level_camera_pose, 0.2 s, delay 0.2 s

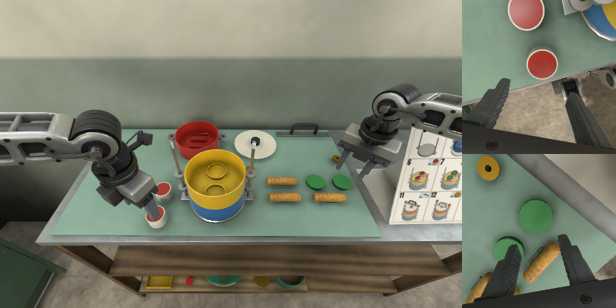R 324 423 349, 0 100 1, 77 0 -64, 45. L -201 408 230, 0 100 0, 87 0 -50, 68. Base. Head 0 46. Camera 519, 0 72 69, 100 0 0
R581606337500600501577500436045 L450602308500600500587500450068 B500500500 E500500

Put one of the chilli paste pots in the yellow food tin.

L452611311500600500587500450068
